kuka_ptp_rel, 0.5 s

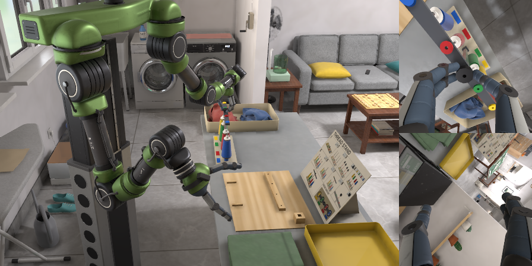R joints 6 5 138 4 -106 -76, 541 -168 1292, 62 61 -50, -20 74 65, 126, tips 0 -75 146, 12 74 147, -12 74 147. L joints 86 36 61 -39 -92 -100, 55 830 1068, 0 0 -100, -98 18 0, 23, tips 0 20 144, 12 -19 146, -12 -21 146. Torso joints 825. Base. Camera 904 -1007 1932, -43 78 -45, 88 48 0

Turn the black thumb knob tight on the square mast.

R: PTP_REL {A1 -0.04, A2 0.02, A3 -0.06, A4 -0.03, A5 0.02, A6 0.01}
L: PTP_REL {A1 3.36, A2 -6.95, A3 11.46, A4 19.97, A5 19.06, A6 -43.98}
L: GRIP(8.5)
